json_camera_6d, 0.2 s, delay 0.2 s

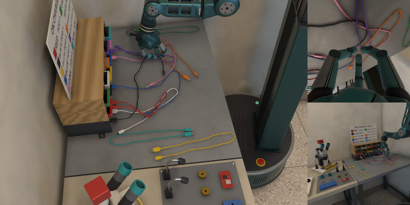R 15 -205 1438, 32 45 84, 78 -62 4, 13, tips 0 -14 153, 13 7 153, -13 7 153. Base. Camera 1058, -6 -62 -78
{"arm": {"position": [0.015, -0.205, 1.438], "rotation": [-0.537, -0.642, 0.547, 0.781, -0.623, 0.035], "gripper": 0.013, "thumb": [0.000, -0.014, 0.153], "index": [0.013, 0.007, 0.153], "middle": [-0.013, 0.007, 0.153]}, "base": [0.000, 0.000, 0.000]}

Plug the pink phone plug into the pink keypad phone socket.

{"arm": {"position": [0.010, -0.184, 1.421], "rotation": [-0.753, -0.495, 0.433, 0.599, -0.788, 0.141], "gripper": 0.012, "thumb": [0.000, -0.014, 0.153], "index": [0.012, 0.008, 0.153], "middle": [-0.013, 0.008, 0.153]}, "base": [0.000, 0.000, 0.000]}
